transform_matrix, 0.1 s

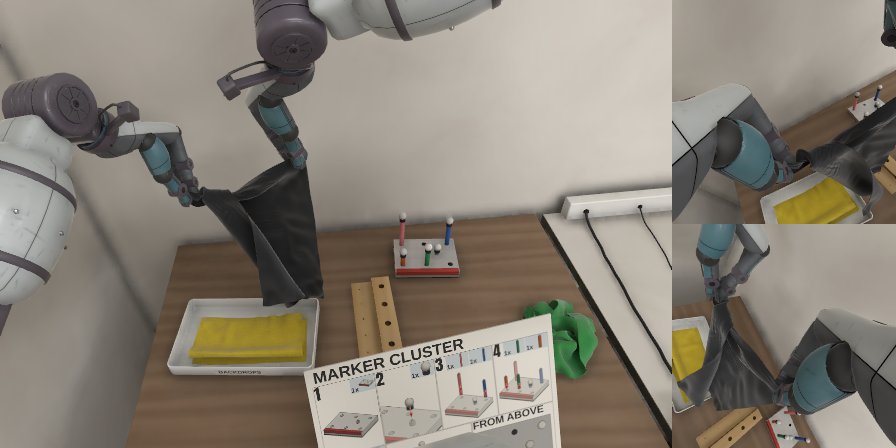R 674 181 510, -7 -20 -98, 94 32 -14, 0, tips 20 47 154, 25 63 155, 6 58 153. L 728 362 443, -18 -27 -95, -93 36 7, 0, tips 16 -47 154, 27 -61 154, 6 -60 155. Base. Camera 27 240 931, 73 -14 -66, -24 -97 -6
right matrix: -0.343 0.936 -0.075 0.674 0.924 0.323 -0.205 0.181 -0.167 -0.139 -0.976 0.510; gripper: 0.000; thumb: 0.020 0.047 0.154; index: 0.025 0.063 0.155; middle: 0.006 0.058 0.153
left matrix: -0.317 -0.932 -0.177 0.728 -0.895 0.355 -0.269 0.362 0.314 0.073 -0.947 0.443; gripper: 0.000; thumb: 0.016 -0.047 0.154; index: 0.027 -0.061 0.154; middle: 0.006 -0.060 0.155
base: 0.000 0.000 0.000

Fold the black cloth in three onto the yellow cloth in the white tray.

right matrix: -0.416 0.909 -0.029 0.680 0.866 0.387 -0.316 0.165 -0.276 -0.156 -0.948 0.523; thumb: 0.024 0.075 0.144; index: 0.029 0.044 0.147; middle: 0.007 0.053 0.150
left matrix: -0.311 -0.926 -0.214 0.733 -0.847 0.372 -0.379 0.337 0.430 0.064 -0.900 0.441; thumb: 0.024 -0.074 0.144; index: 0.028 -0.045 0.147; middle: 0.007 -0.053 0.150
